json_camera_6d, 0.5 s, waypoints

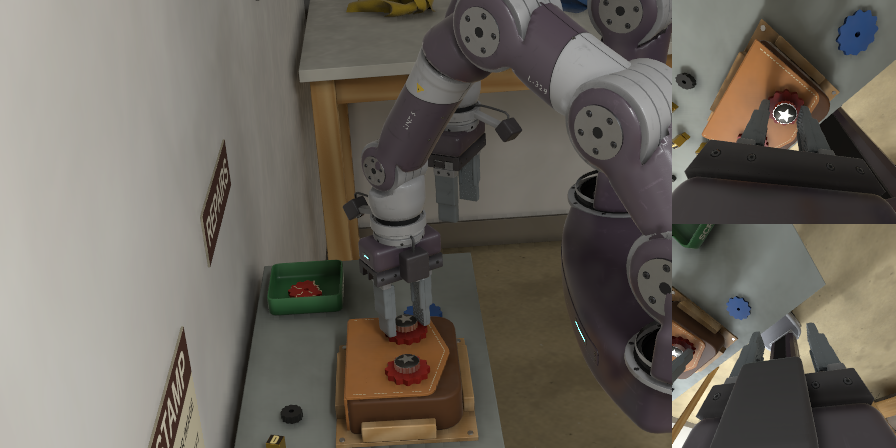R 178 -32 1622, 8 89 46, 49 -43 75, 62. L 89 123 1456, 8 89 45, 89 -27 36, 40. Base. Camera 857, -9 -89 -45
{"right": {"position": [0.178, -0.032, 1.622], "rotation": [-0.866, -0.162, 0.474, 0.494, -0.434, 0.754], "gripper": 0.062}, "left": {"position": [0.089, 0.123, 1.456], "rotation": [-0.442, -0.369, 0.817, 0.893, -0.266, 0.363], "gripper": 0.040}, "base": [0.000, 0.000, 0.000]}

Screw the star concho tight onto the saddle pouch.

{"right": {"position": [0.178, -0.032, 1.622], "rotation": [-0.866, -0.162, 0.474, 0.493, -0.434, 0.754], "gripper": 0.062}, "left": {"position": [0.089, 0.123, 1.455], "rotation": [0.393, -0.444, 0.805, 0.916, 0.110, -0.386], "gripper": 0.025}, "base": [0.000, 0.000, 0.000]}
